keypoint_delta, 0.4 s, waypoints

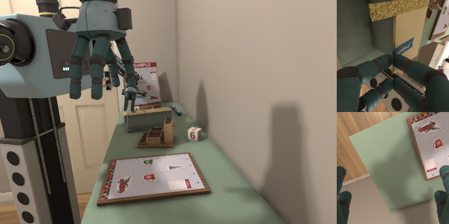R -111 44 373, 0 100 0, 24 0 97, 112, tips 19 -66 131, 19 66 131, -19 66 131, -19 -66 131. L -223 258 1084, -1 66 -75, 23 -73 -64, 0, tips 19 5 130, 19 -7 130, -19 -5 131, -19 5 132. Base. Camera 367, -1 26 97, 100 3 0

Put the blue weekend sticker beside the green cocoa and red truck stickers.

R500500500 L503480498t500491495i500514492m500518491r500482490 B500500500
